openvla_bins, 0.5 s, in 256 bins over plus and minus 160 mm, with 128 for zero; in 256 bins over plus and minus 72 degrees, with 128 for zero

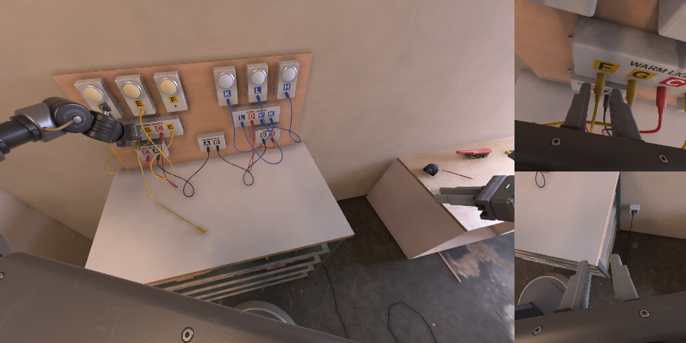R 472 60 489, -38 8 92, 81 -45 37, 25. L -478 -131 762, -14 -2 99, 98 -16 14, 25. Base. Head 12 50. Camera 746, 0 -64 -77

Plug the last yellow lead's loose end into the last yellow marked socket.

128 128 128 128 128 128 59 157 189 65 126 166 165 57 128 128 128 128 128
